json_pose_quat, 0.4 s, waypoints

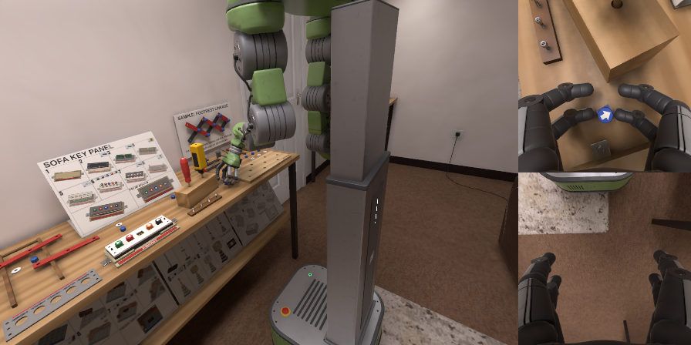R 66 -422 609, -1 0 -100, 100 -1 -1, 126, tips 18 -74 147, 18 74 147, -18 74 147, -18 -74 147. L 496 80 836, 17 52 -84, 95 -31 0, 28, tips 18 23 130, 18 -21 130, -18 -21 130, -18 21 130. Base. Camera -267 708 1330, 59 -69 -43, -79 -61 -9
{"right": {"position": [0.066, -0.422, 0.609], "rotation": [0.002, -0.709, -0.705, 0.002], "gripper": 0.126, "thumb": [0.018, -0.074, 0.147], "index": [0.018, 0.074, 0.147], "middle": [-0.018, 0.074, 0.147], "ring": [-0.018, -0.074, 0.147]}, "left": {"position": [0.496, 0.080, 0.836], "rotation": [0.168, -0.778, -0.561, -0.229], "gripper": 0.028, "thumb": [0.018, 0.023, 0.130], "index": [0.018, -0.021, 0.130], "middle": [-0.018, -0.021, 0.130], "ring": [-0.018, 0.021, 0.130]}, "base": [0.000, 0.000, 0.000]}

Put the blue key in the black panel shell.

{"right": {"position": [0.066, -0.423, 0.609], "rotation": [0.001, -0.709, -0.705, 0.002]}, "left": {"position": [0.497, 0.079, 0.837], "rotation": [0.166, -0.778, -0.561, -0.229], "gripper": 0.017, "thumb": [0.018, 0.017, 0.130], "index": [0.018, -0.016, 0.130], "middle": [-0.018, -0.016, 0.130], "ring": [-0.018, 0.016, 0.130]}}
